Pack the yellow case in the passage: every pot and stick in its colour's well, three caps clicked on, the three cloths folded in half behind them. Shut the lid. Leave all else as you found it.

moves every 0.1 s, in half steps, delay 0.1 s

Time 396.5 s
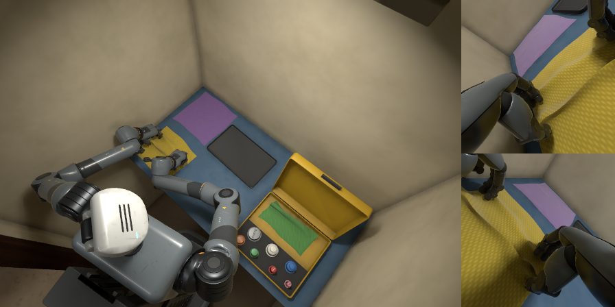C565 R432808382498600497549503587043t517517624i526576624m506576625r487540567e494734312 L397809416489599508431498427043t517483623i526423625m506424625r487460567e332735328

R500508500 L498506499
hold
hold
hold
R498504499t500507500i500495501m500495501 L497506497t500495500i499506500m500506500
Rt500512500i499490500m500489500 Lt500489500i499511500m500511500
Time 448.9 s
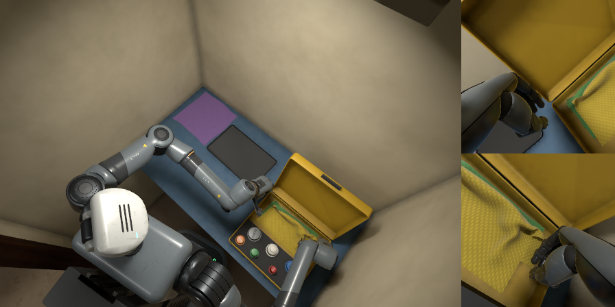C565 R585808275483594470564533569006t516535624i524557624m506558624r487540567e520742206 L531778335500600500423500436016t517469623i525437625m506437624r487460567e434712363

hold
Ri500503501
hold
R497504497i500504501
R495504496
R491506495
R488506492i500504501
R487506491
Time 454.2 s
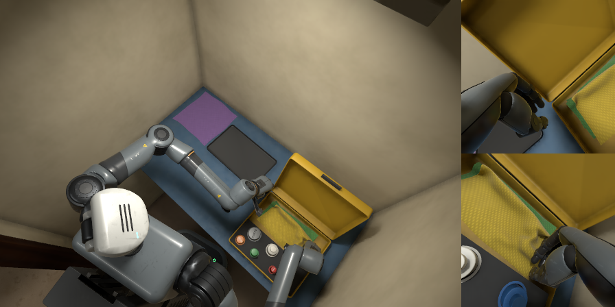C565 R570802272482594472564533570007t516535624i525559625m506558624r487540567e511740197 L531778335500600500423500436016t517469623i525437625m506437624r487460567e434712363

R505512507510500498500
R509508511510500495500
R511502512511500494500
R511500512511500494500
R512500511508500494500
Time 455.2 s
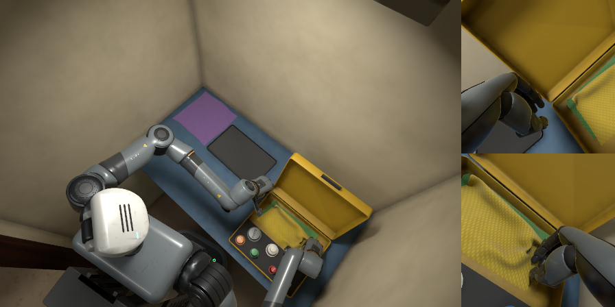C565 R576805279491599489565514574007t516535624i525559625m506558624r487540567e507744198 L531778335500600500423500436016t517469623i525437625m506437624r487460567e434712363

R513502509509500492500
R513500509509500492500
R514500512508500491500
R512500513508500491500
R512500513508500494500
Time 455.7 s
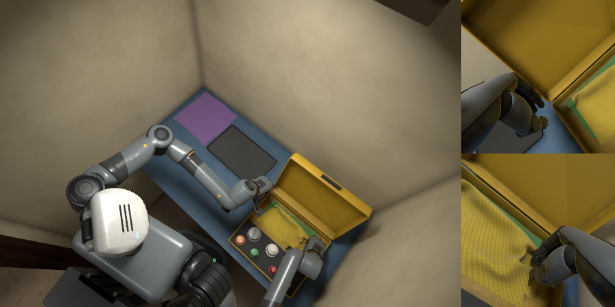C565 R580806282498600497566503575007t516535624i525559625m506558624r487540567e505746200 L531778335500600500423500436016t517469623i525437625m506437624r487460567e434712363

R514500512508500494500
R514500512507500495500
R514500512505500494500
R514498512505500494500
R512500511505502494500
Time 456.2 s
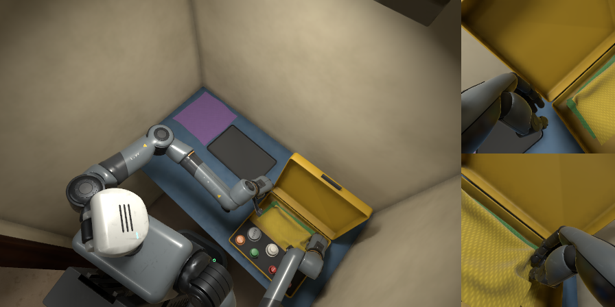C565 R584806286503600504566495575007t516535624i525559625m506558624r487540567e505748202 L531778335500600500423500436016t517469623i525437625m506437624r487460567e434712363

R512496513507502495500
R511494512507500495500
R508488507505500494500
R503484503504500495500
R500482500
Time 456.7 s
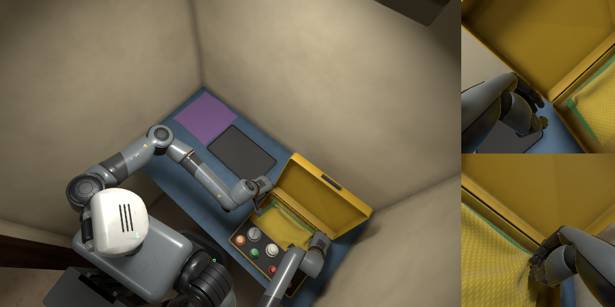C565 R587804288508599509566488574007t516535624i525559625m506558624r487540567e504749203 L531778335500600500423500436016t517469623i525437625m506437624r487460567e434712363

R500484500501500498500
R500488500501500498500
R500492500501500498500
R500494500
hold
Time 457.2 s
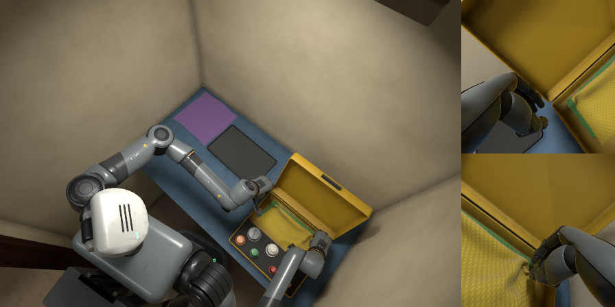C565 R587801289509599510566486574007t516535624i525559625m506558624r487540567e504748202 L531778335500600500423500436016t517469623i525437625m506437624r487460567e434712363

hold
hold
R497494500
R494488500499498502500
R489480501497498503500
R483472501496498505500
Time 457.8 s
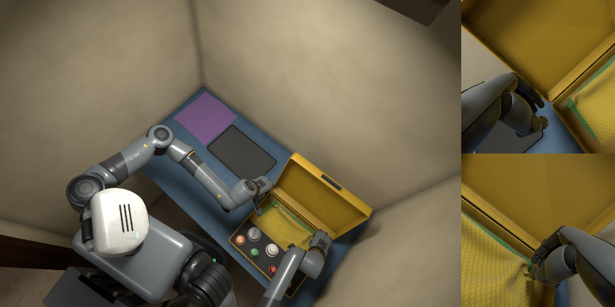C565 R586799289508599510565487575007t516535624i525559625m506558624r487540567e505747201 L531778335500600500423500436016t517469623i525437625m506437624r487460567e434712363

R480466501493498505500
R479464500492498506500
R479462500492498506500
R480462501495498506500
R482464500495498506500
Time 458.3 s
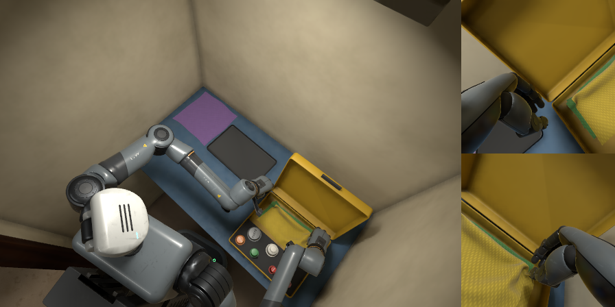C565 R581790288504600505564494576007t516535624i525559625m506558624r487540567e506744199 L531778335500600500423500436016t517469623i525437625m506437624r487460567e434712363

R483468501493498505500
R486476501496498505500
R492484501497498503500
hold
hold
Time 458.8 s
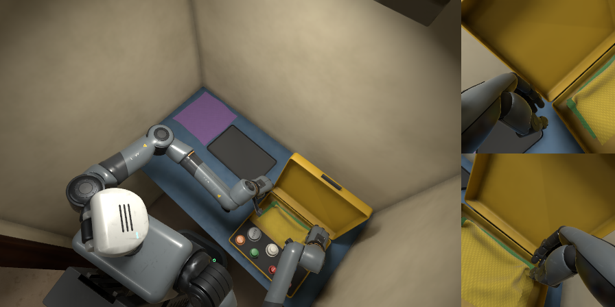C565 R577783288500600500563500577007t516535624i525559625m506558624r487540567e509741197 L531778335500600500423500436016t517469623i525437625m506437624r487460567e434712363

hold
R498502499499500502500t500506500i500495500m500496501
R497506495497500503500
R496510489493502505500t500506500i499494500m500495500
R495516482489502506500t501505499i500497499m500497499r500500499
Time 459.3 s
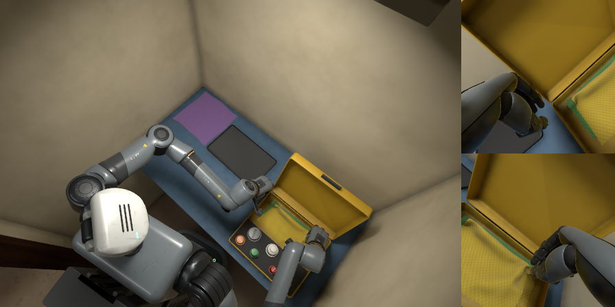C565 R576784287498600498564503577000t516540624i524554625m506554625r487540567e509741197 L531778335500600500423500436016t517469623i525437625m506437624r487460567e434712363

R495518482488500508500t502515494i499492497m500492496r500500498
R493520481489500509500t504526488i499486494m500488493r500500497
R493520481489502509500t505533482i499482492m500485491r500500497
R492520479486502509500t505531483r500500497
R493520481488502508500r500500497
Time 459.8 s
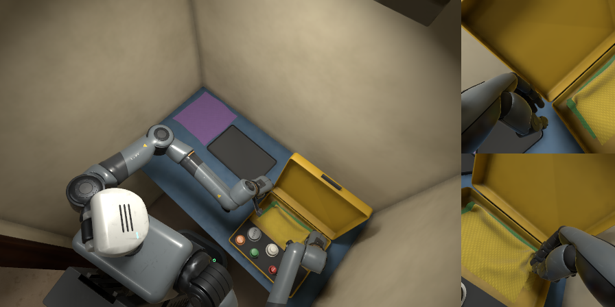C565 R575789282491599488564515575000t516546622i524553625m506549623r487540564e511739196 L531778335500600500423500436016t517469623i525437625m506437624r487460567e434712363

R494520479488502508500r500500497
R494520479486502509500r500500497
R493520481486500509500r500500497
R493520481488500508500r500501497
R493520481489502509500
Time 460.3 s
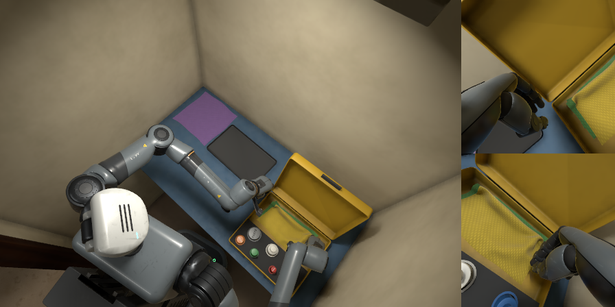C565 R572795275482595476563530572000t516546622i524553625m506549623r487541558e514738197 L531778335500600500423500436016t517469623i525437625m506437624r487460567e434712363

R493520481486502509500
R495522482485502511500r500501499
R495526485489502509500
R496526486493500505500r500501499
R497526492
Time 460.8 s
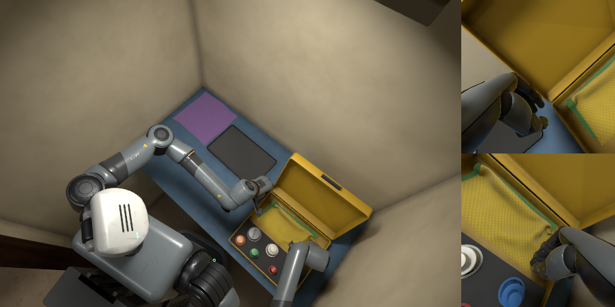C565 R571801271475591467561542567000t516546622i524553625m506549623r487542557e516737198 L531778335500600500423500436016t517469623i525437625m506437624r487460567e434712363

R498524496
R498520499
R500514500
hold
hold
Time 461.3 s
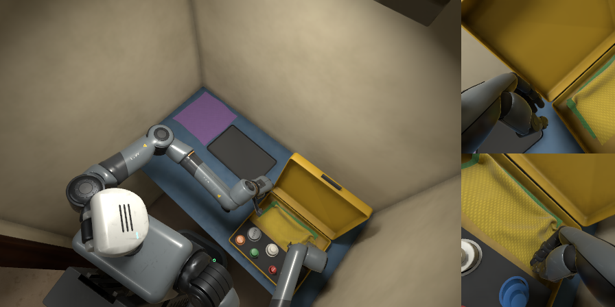C565 R571806270475591466561542567000t516546622i524553625m506549623r486542556e516738198 L531778335500600500423500436016t517469623i525437625m506437624r487460567e434712363

hold
R499502502
R499506502
R500508500
R500508500
R500508500
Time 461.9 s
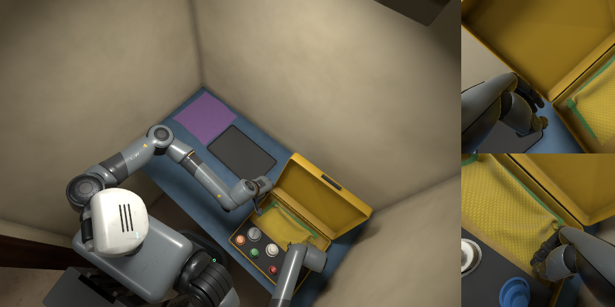C565 R571807270475591466561542567000t516546622i524553625m506549623r486542556e515739199 L531778335500600500423500436016t517469623i525437625m506437624r487460567e434712363

R500508500
R500508500
R500506500
R498506499
hold
hold
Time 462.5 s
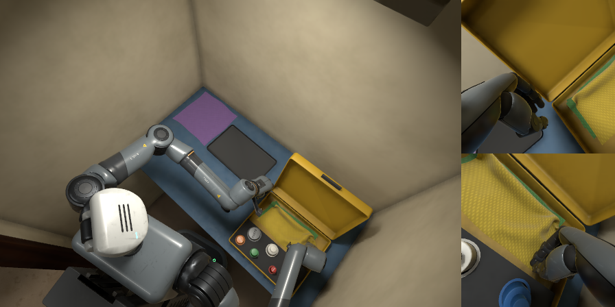C565 R571808270475591466561542567000t516546622i524552624m506549623r486542556e515739199 L531778335500600500423500436016t517469623i525437625m506437624r487460567e434712363

R500506497
R501506496
R502504494
R507504492
R511506491
R512506489
R512504489
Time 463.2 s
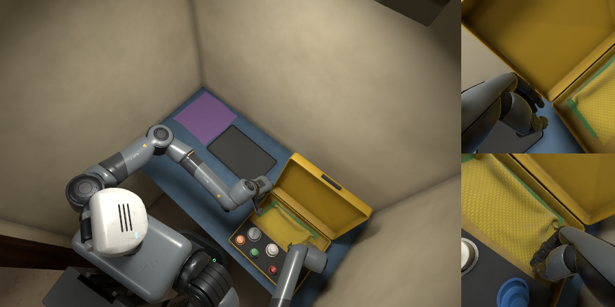C565 R572808270475591466561542568000t516546622i524552624m506549623r486542556e516739199 L531778335500600499423500436016t517469623i525437625m506437624r487460567e433712363

R512504489
R512504492500502497500
R512504495501500496500
R511504496502500494500
R513504498501500493500
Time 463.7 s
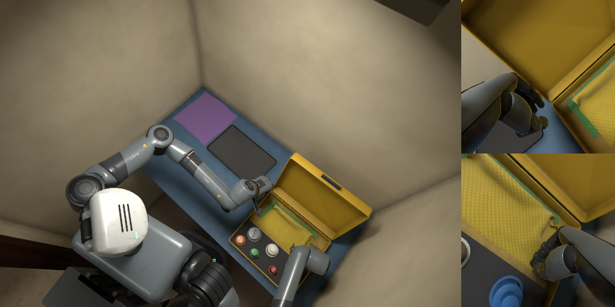C565 R574808268476591467561540568000t516546622i524551624m506549623r486542556e516739199 L531778335500600500423500436016t517469623i525437625m506437624r487460567e434712363

R511504499501500493500
R510504501502500494500
R510504501502500494500
hold
hold
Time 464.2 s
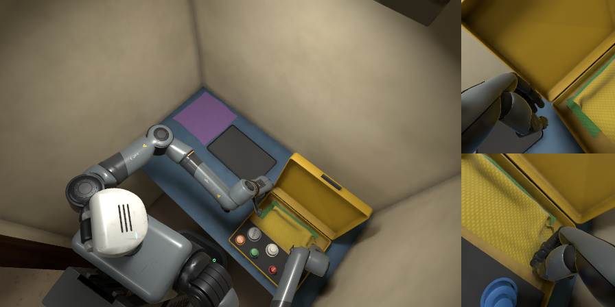C565 R576808269481593469563536569000t516546622i524551624m506549623r486542556e515739199 L531777335500600500423500436016t517469623i525437625m506437624r487460567e434712363

R503504500
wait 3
R504498498
R504490498
R501478498
R497466503t506529484
